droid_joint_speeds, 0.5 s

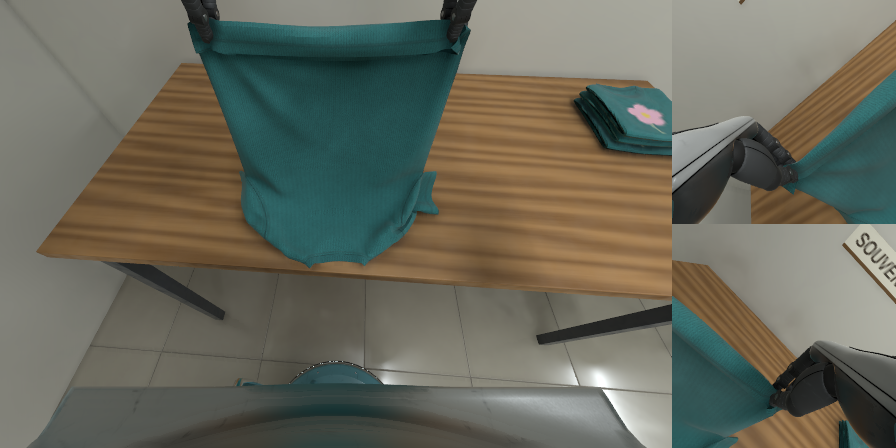R joints 129 37 -88 100 82 -87 63, 557 -148 325, 0 0 -100, 100 0 0, 0, tips 15 37 125, 21 50 126, 3 46 124. L joints 129 39 -88 101 81 -88 62, 556 164 325, 0 0 -100, -100 -1 0, 0, tips 14 -38 125, 21 -51 126, 5 -49 126. Torso joints 225. Base. Head 0 58. Camera 172 0 463, 53 0 -85, 0 -100 0

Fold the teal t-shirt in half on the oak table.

[-0.02, -0.01, -0.01, -0.02, -0.01, 0.01, -0.01, 1.00, 0.000, 0.000, 0.000, 0.000, 0.000, 0.000, 0.000, 0.000, 0.000, -0.01, -0.01, -0.01, -0.02, -0.01, 0.01, -0.01, 1.00, 0.000, 0.000, 0.000, 0.000, 0.000, 0.000, 0.000, 0.000, 0.000, 0.000, 0.000, 0.000, 0.000, 0.00, 0.00]
